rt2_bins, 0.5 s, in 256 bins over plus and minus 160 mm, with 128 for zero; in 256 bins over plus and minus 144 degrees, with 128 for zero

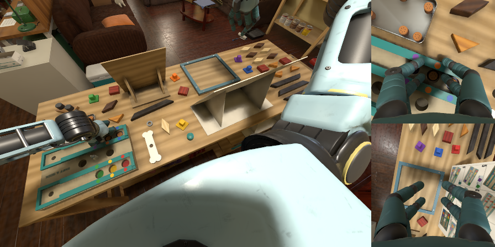R 544 -531 291, 6 -34 -94, -98 -17 0, 32, tips 19 -24 131, 19 24 131, -19 24 131, -19 -24 131. L 480 185 56, 41 12 -91, 28 -96 0, 32, tips 19 24 131, 19 -24 131, -19 -24 131, -19 25 131. Base. Camera 112 -32 557, 42 -23 -88, -47 -88 0

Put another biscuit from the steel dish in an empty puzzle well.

0 128 128 128 128 128 128 180 128 128 128 128 128 128 128 128 128 128 128 128 160 192 156 128 128 128 182 128 128 128 128 128 128 128 128 128 128 128 128 128 128 128
